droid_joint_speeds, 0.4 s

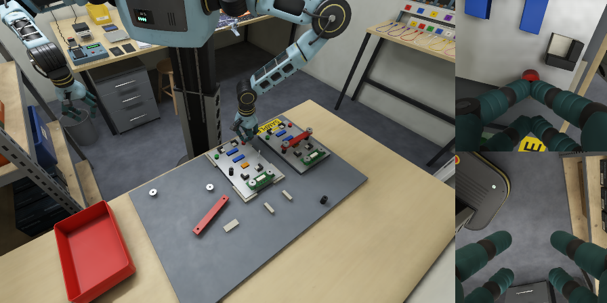R joints 65 72 -89 130 71 -83 113, 323 -257 193, -7 -5 -100, 61 -79 0, 31, tips 19 -23 131, 19 24 131, -19 24 131, -19 -23 131. L joints 44 87 -115 134 -151 52 -42, 147 314 58, -6 4 -100, -41 -91 -1, 0, tips 18 6 130, 19 -7 131, -19 -6 132, -19 6 132. Torso joints 866. Base. Camera 810 429 716, -64 -19 -75, -27 96 -1

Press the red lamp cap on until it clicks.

[0.00, 0.01, 0.00, 0.01, -0.01, 0.01, 0.00, 0.72, 0.000, 0.000, 0.000, 0.000, 0.000, 0.000, 0.000, 0.000, 0.000, 0.000, 0.000, 0.000, 0.05, 0.22, 0.06, 0.16, 0.11, 0.03, -0.16, 1.00, 0.000, 0.000, 0.000, 0.000, 0.000, 0.000, 0.000, -0.004, -0.001, 0.000, 0.004, -0.001, 0.001, 0.000, 0.000, 0.000]
